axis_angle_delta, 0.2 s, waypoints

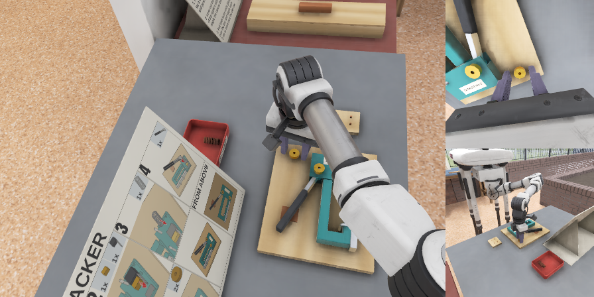R 726 -57 37, 1 0 -100, 99 -11 0, 35. Base. Camera 639 393 741, 28 -49 -83, -94 -33 -13

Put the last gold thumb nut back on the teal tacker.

position: 0.0 0.0 -0.9; rotation: -0.12 -0.31 -0.94 0.3
base: 0.0 0.0 0.0
